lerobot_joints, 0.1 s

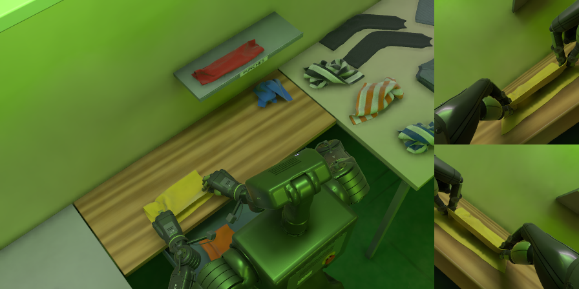R joints 37 33 -86 118 -32 -69 88, 437 -13 833, 54 19 -82, 80 18 57, 0, tips 16 39 126, 25 50 126, 9 52 128, -10 43 56, -22 42 51. L joints -4 43 -38 126 -33 -46 69, 430 166 831, 57 -8 -82, -81 10 -58, 0, tips 15 -40 126, 24 -49 125, 7 -52 127, -10 -43 56, -22 -42 51. Torso joints 416. Base. Camera -325 439 2433, 46 -31 -83, -62 -79 -5
{"right_j1.pos": 37.3, "right_j2.pos": 32.7, "right_j3.pos": -85.9, "right_j4.pos": 118.1, "right_j5.pos": -31.8, "right_j6.pos": -69.1, "right_j7.pos": 88.0, "right_grip.pos": 0, "right_thumb_x.pos": 16.5, "right_thumb_y.pos": 39.0, "right_thumb_z.pos": 126.4, "right_index_x.pos": 25.2, "right_index_y.pos": 50.1, "right_index_z.pos": 125.7, "right_middle_x.pos": 8.6, "right_middle_y.pos": 51.9, "right_middle_z.pos": 127.7, "right_ring_x.pos": -9.9, "right_ring_y.pos": 43.4, "right_ring_z.pos": 55.7, "right_little_x.pos": -21.7, "right_little_y.pos": 41.5, "right_little_z.pos": 51.2, "left_j1.pos": -3.9, "left_j2.pos": 42.7, "left_j3.pos": -37.9, "left_j4.pos": 125.9, "left_j5.pos": -32.7, "left_j6.pos": -46.3, "left_j7.pos": 68.7, "left_grip.pos": 0, "left_thumb_x.pos": 14.8, "left_thumb_y.pos": -39.9, "left_thumb_z.pos": 126.0, "left_index_x.pos": 24.0, "left_index_y.pos": -49.4, "left_index_z.pos": 125.5, "left_middle_x.pos": 6.8, "left_middle_y.pos": -51.7, "left_middle_z.pos": 127.4, "left_ring_x.pos": -10.1, "left_ring_y.pos": -43.3, "left_ring_z.pos": 55.8, "left_little_x.pos": -21.8, "left_little_y.pos": -41.6, "left_little_z.pos": 51.2, "t1.pos": 416.0, "forward.pos": 0.0, "left.pos": 0.0, "turn_left.pos": 0.0}

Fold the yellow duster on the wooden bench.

{"right_j1.pos": 36.4, "right_j2.pos": 32.7, "right_j3.pos": -86.3, "right_j4.pos": 117.7, "right_j5.pos": -33.6, "right_j6.pos": -69.0, "right_j7.pos": 88.6, "right_grip.pos": 0, "right_thumb_x.pos": 16.2, "right_thumb_y.pos": 61.0, "right_thumb_z.pos": 119.4, "right_index_x.pos": 21.8, "right_index_y.pos": 42.1, "right_index_z.pos": 122.7, "right_middle_x.pos": 5.5, "right_middle_y.pos": 39.5, "right_middle_z.pos": 121.3, "right_ring_x.pos": -10.0, "right_ring_y.pos": 43.7, "right_ring_z.pos": 55.5, "right_little_x.pos": -21.4, "right_little_y.pos": 41.5, "right_little_z.pos": 51.2, "left_j1.pos": -5.5, "left_j2.pos": 41.8, "left_j3.pos": -37.6, "left_j4.pos": 125.2, "left_j5.pos": -35.7, "left_j6.pos": -45.4, "left_j7.pos": 69.8, "left_grip.pos": 0, "left_thumb_x.pos": 17.0, "left_thumb_y.pos": -61.8, "left_thumb_z.pos": 118.3, "left_index_x.pos": 21.6, "left_index_y.pos": -41.8, "left_index_z.pos": 122.5, "left_middle_x.pos": 5.2, "left_middle_y.pos": -39.7, "left_middle_z.pos": 120.8, "left_ring_x.pos": -10.0, "left_ring_y.pos": -42.9, "left_ring_z.pos": 55.7, "left_little_x.pos": -21.1, "left_little_y.pos": -40.8, "left_little_z.pos": 51.5, "t1.pos": 416.1, "forward.pos": 0.0, "left.pos": 0.0, "turn_left.pos": 0.0}
